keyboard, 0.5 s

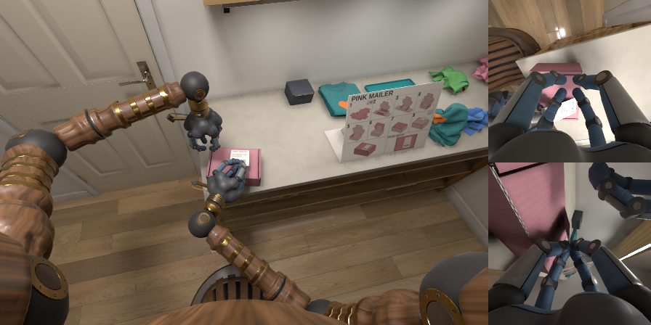R -20 741 449, 38 26 89, 66 -75 -6, 2, tips 0 -11 179, 11 1 179, 0 11 179, -11 0 180. L -142 714 531, 0 100 1, -68 -1 73, 25, tips 0 22 179, 22 0 179, 0 -22 179, -22 0 179. Base. Head 0 58. Camera 1679, 0 85 53, 100 0 0

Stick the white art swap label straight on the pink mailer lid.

R> f12 s5 k11 x2 thumb 0 2 -1 index -2 -1 -1 middle 0 -3 -2 ring 4 1 -3 L> d53 f6 w5
